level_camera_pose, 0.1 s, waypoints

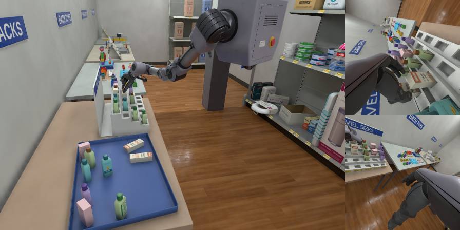R 219 273 1501, 0 100 0, -70 0 72, 96, tips 15 -12 123, 26 105 124, 5 106 125, -16 106 122, -40 102 103. L -317 505 1401, -53 84 -12, 23 0 -97, 51, tips 15 -13 125, 23 -79 126, 5 -79 126, -11 -40 62, -27 -38 56. Base. Camera 742, 1 44 90, 100 -3 0
R555568625500600500430500572096t500500500i500500500m500500500r500500500l500500500 L421626600447584488523500403051t500500500i500500500m500500500r500500500l500500500 B500500500

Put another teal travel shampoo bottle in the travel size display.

R555569625 L426625578450587498503500400051t500499500r500500504l500500502
